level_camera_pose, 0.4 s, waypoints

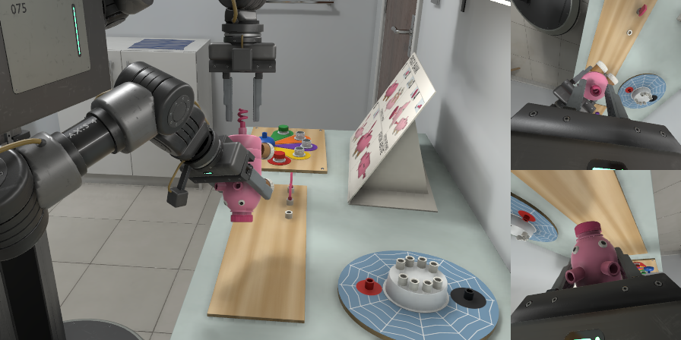R -11 392 801, 52 74 42, -81 28 51, 65. L -20 268 856, 0 99 -15, 100 0 0, 36. Camera 1305, 0 40 92, 100 -1 0
R497598450552574542419528551065 L495567464500599485600500500036

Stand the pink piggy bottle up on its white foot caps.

R498598450552574542419528551055 L495562469500599486600500499036
